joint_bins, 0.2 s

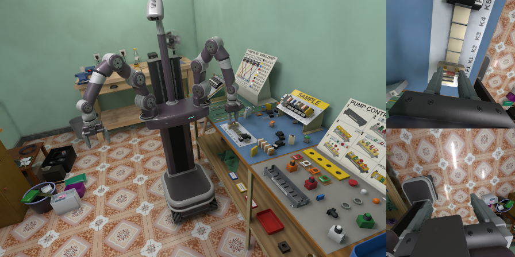R joints 60 12 17 106 0 45 -60, 240 -497 141, 0 0 -100, 0 -100 0, 94. L joints 39 0 31 132 2 16 138, 235 329 59, 1 0 -100, -2 -100 0, 37. Torso joints 633. Base. Camera 1386 -256 776, -83 22 -51, 31 94 -10

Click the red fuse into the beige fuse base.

128 128 128 128 128 128 128 255 128 131 130 127 129 124 128 73 128 128 128 128
